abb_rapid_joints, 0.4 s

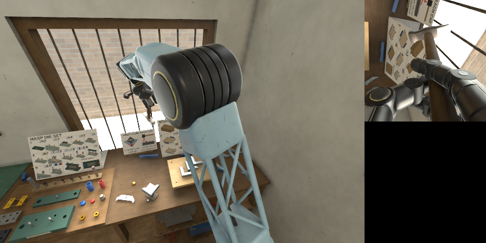R joints -36 21 -17 82 -20 57 16, 812 209 503, 48 -23 -84, 86 28 42, 0, tips 0 -1 170, 30 -13 171, 0 21 181, -30 -16 167. Torso joints 479. Base. Head -12 33. Camera 28 185 870, 82 -18 -55, -21 -98 0
MoveAbsJ [-36.0,21.2,-16.9,81.6,-20.3,56.7,16.3], vmax, fine, tool0;
g_MoveTo 0.0;
Set_thumb [0.0,-0.9,170.1];
Set_index [30.3,-13.0,171.4];
Set_middle [0.0,20.7,181.4];
Set_ring [-30.3,-15.9,167.5];
Set_torso [479.3];
Set_base [0.0,0.0,0.0];
Set_head [-12.1,33.5];

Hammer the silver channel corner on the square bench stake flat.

MoveAbsJ [-30.8,17.7,-11.3,90.1,-20.3,47.9,-9.3], vmax, fine, tool0;
g_MoveTo 0.3;
Set_thumb [0.0,15.2,158.9];
Set_index [30.3,2.7,179.0];
Set_middle [0.0,0.1,173.4];
Set_ring [-30.3,-17.4,166.8];
Set_base [0.1,0.0,0.0];
